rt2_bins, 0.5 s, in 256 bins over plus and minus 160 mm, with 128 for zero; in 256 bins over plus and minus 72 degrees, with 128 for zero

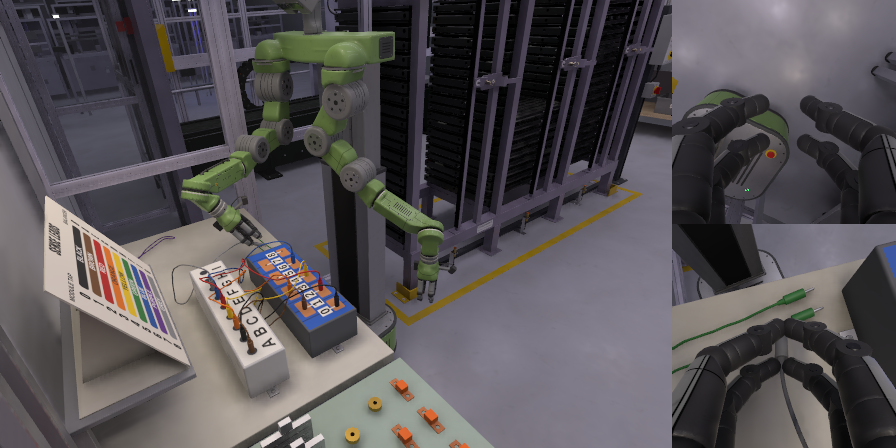R 404 60 906, -54 22 -82, 38 92 0, 0, tips 19 -5 147, 18 6 148, -18 6 146, -18 -11 147. L 4 490 669, 0 1 -100, 89 46 0, 24, tips 18 20 146, 18 -20 147, -18 -20 147, -18 20 147. Base. Camera 935 1129 1586, -56 -67 -49, -74 67 -6

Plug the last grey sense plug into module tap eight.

0 126 139 152 114 93 177 255 128 128 128 128 128 128 128 128 128 128 128 128 128 128 128 128 128 128 208 128 128 128 128 128 128 128 128 128 128 128 128 128 128 128
